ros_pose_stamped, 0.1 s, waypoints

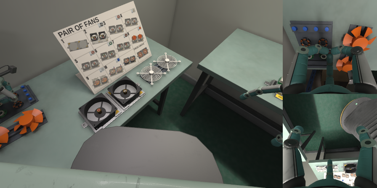R 297 -355 195, 0 0 -100, -24 97 0, 142, tips 0 -82 147, 71 41 147, -71 41 147. L 349 576 74, 1 1 -100, -16 -99 -1, 7, tips 0 11 132, 11 -6 132, -10 -6 132. Base. Camera 95 7 543, 57 5 -82, 8 -100 0
right_pose: {position: {x: 0.2972, y: -0.3548, z: 0.1955}, orientation: {x: -0.119, y: 0.993, z: -0.001, w: 0.001}}
right_gripper: {position: 0.1421}
right_thumb: {thumb_x: 0.0000, thumb_y: -0.0818, thumb_z: 0.1467}
right_index: {index_x: 0.0707, index_y: 0.0408, index_z: 0.1467}
right_middle: {middle_x: -0.0707, middle_y: 0.0408, middle_z: 0.1467}
left_pose: {position: {x: 0.3488, y: 0.5765, z: 0.0738}, orientation: {x: -0.997, y: 0.079, z: -0.003, w: 0.003}}
left_gripper: {position: 0.0070}
left_thumb: {thumb_x: 0.0000, thumb_y: 0.0111, thumb_z: 0.1321}
left_index: {index_x: 0.0107, index_y: -0.0057, index_z: 0.1321}
left_middle: {middle_x: -0.0096, middle_y: -0.0059, middle_z: 0.1322}
base: {forward: 0.0000, left: 0.0000, turn_left: 0.000}

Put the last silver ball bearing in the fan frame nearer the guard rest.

right_pose: {position: {x: 0.2973, y: -0.3543, z: 0.1956}, orientation: {x: -0.119, y: 0.993, z: -0.002, w: 0.002}}
left_pose: {position: {x: 0.3736, y: 0.4787, z: 0.0743}, orientation: {x: -0.997, y: 0.076, z: 0.002, w: -0.004}}
left_gripper: {position: 0.0000}
left_thumb: {thumb_x: 0.0000, thumb_y: 0.0052, thumb_z: 0.1280}
left_index: {index_x: 0.0032, index_y: -0.0011, index_z: 0.1269}
left_middle: {middle_x: -0.0024, middle_y: -0.0020, middle_z: 0.1273}
base: {forward: 0.0001, left: 0.0000, turn_left: 0.000}
